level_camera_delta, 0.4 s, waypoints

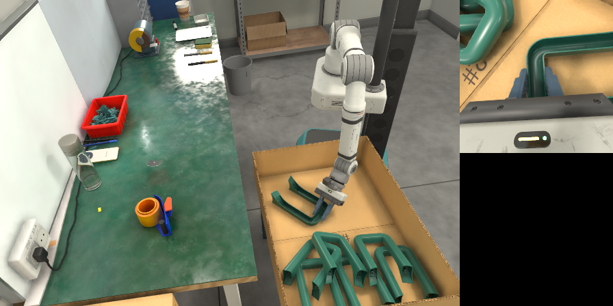R 241 1117 822, -49 73 -48, -71 -1 71, 28. Camera 1143, -7 67 74, 99 11 0

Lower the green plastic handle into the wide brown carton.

R500500500499500500518
